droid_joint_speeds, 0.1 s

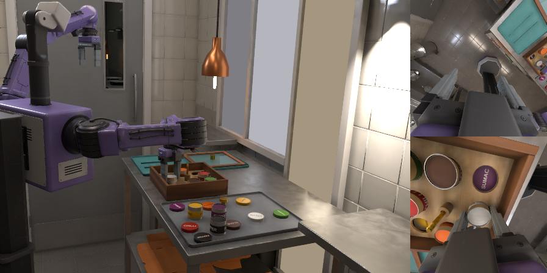R joints 101 55 74 111 63 97 -52, 471 -212 49, 0 0 -100, -98 20 0, 53. L joints 160 5 -5 51 51 -140 47, 499 309 472, 0 0 -100, 0 -100 0, 94. Torso joints 766. Base. Camera -670 -1158 561, 80 55 -22, 57 -82 4

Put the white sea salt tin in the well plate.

[0.00, 0.00, 0.00, 0.00, 0.00, 0.00, 0.01, 0.32, 0.01, 0.00, 0.00, 0.01, 0.00, 0.01, 0.00, 0.00, 0.000, 0.000, 0.000, 0.00]
